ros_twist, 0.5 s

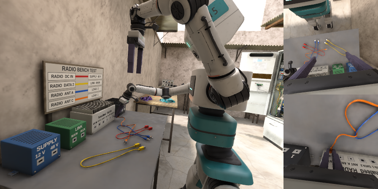R 661 -251 51, 40 1 -91, 0 100 0, 13. L 425 118 410, 0 0 -100, 0 100 0, 128. Base. Camera 230 774 397, 22 -96 -14, -97 -24 8

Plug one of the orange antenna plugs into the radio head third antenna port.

right_twist: {linear: {x: 0.026, y: 0.000, z: 0.000}, angular: {x: -0.01, y: -0.01, z: -0.02}}
right_gripper: {position: 0.000}
left_twist: {linear: {x: 0.000, y: 0.000, z: 0.000}, angular: {x: 0.00, y: 0.00, z: 0.00}}
left_gripper: {position: 0.128}
cmd_vel: {linear: {x: 0.000, y: 0.000}, angular: {z: 0.000}}
